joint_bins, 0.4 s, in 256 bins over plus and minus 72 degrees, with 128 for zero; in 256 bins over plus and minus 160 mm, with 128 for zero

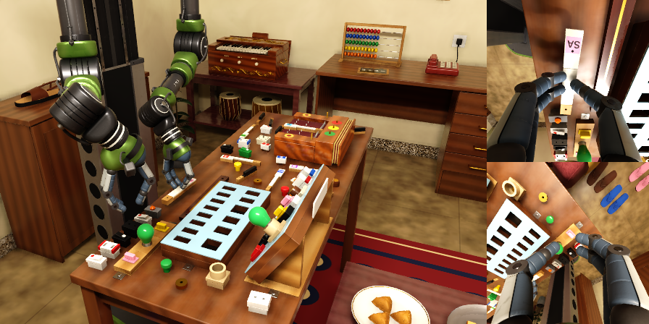R joints 36 5 97 41 -106 89, 443 -399 1019, 0 0 -100, -42 -91 0, 24, tips 0 -21 145, 12 20 147, -12 20 147. L joints -69 -5 80 -42 -69 -91, 270 -78 855, 0 0 -100, 99 13 0, 6, tips 0 12 146, 12 -11 147, -12 -10 147. Torso joints 839. Base. Camera 1099 -889 1511, -52 72 -45, 81 58 0

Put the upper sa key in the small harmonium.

128 128 128 128 128 128 49 128 128 128 128 128 128 128 128 128 130 122 156 131 109 116 0 128 128 128 128 128 128 128 128 128 128 128 128 128
